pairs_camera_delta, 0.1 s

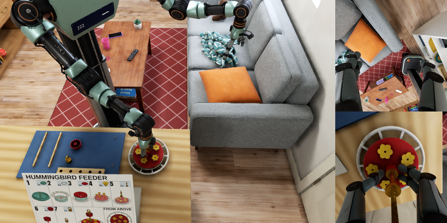R -97 186 1146, -1 57 82, 31 -78 54, 30, tips 0 -24 145, 12 23 146, -12 23 147. L 351 -330 1273, 3 59 80, -67 61 -42, 126, tips 0 75 145, 12 -74 147, -12 -74 147. Base. Camera 1111, -3 -60 -80

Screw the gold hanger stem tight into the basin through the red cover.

R: position x=+1 y=+1 z=+0 rotation rx=+0.0 ry=-14.7 rz=-21.2 grip=+1 thumb thumb_x=+0 thumb_y=+0 thumb_z=+0 index index_x=+0 index_y=+0 index_z=+0 middle middle_x=+0 middle_y=+0 middle_z=+0 | L: position x=+0 y=+0 z=+0 rotation rx=+0.0 ry=+0.0 rz=-0.1 | base forward=+0 left=+0 turn_left=+0.0
